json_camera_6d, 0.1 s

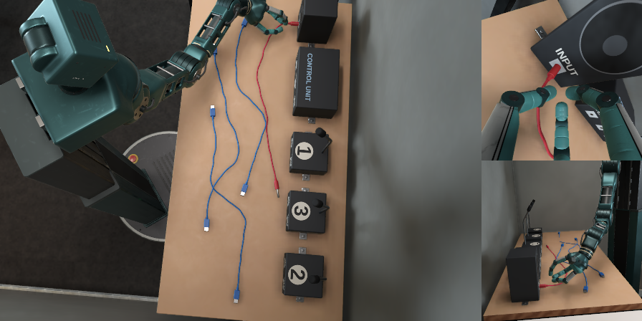R 145 -486 1557, 83 26 49, 10 79 -60, 17, tips 0 -18 152, 13 8 152, -15 9 152. Base. Camera 1487, 0 -21 -98
{"arm": {"position": [0.145, -0.486, 1.557], "rotation": [0.546, -0.553, -0.630, 0.104, 0.791, -0.603], "gripper": 0.017, "thumb": [0.000, -0.018, 0.152], "index": [0.013, 0.008, 0.152], "middle": [-0.015, 0.009, 0.152]}, "base": [0.000, 0.000, 0.000]}

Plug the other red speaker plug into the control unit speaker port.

{"arm": {"position": [0.140, -0.435, 1.542], "rotation": [0.584, -0.492, -0.646, 0.003, 0.797, -0.604], "gripper": 0.026, "thumb": [0.000, -0.022, 0.152], "index": [0.018, 0.010, 0.153], "middle": [-0.018, 0.010, 0.152]}, "base": [0.000, 0.000, 0.000]}
